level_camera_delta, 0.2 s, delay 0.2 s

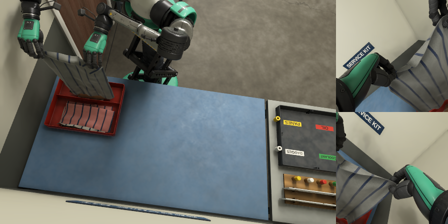R -475 835 562, 0 91 -42, 3 -42 -90, 0, tips 14 45 121, 21 54 125, 4 56 124, -12 51 122, -28 53 109. L -271 856 539, -14 90 -41, 28 44 85, 0, tips 16 -45 122, 20 -57 125, 4 -57 124, -13 -52 122, -28 -54 109. Base. Camera 2083, 6 93 36, 100 -7 0

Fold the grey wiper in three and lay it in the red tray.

R497520501499501499500t503511495i499491496m500498499l500500500 L497523500t503478489i500515494m500507497r500500500l500500500 B500500500
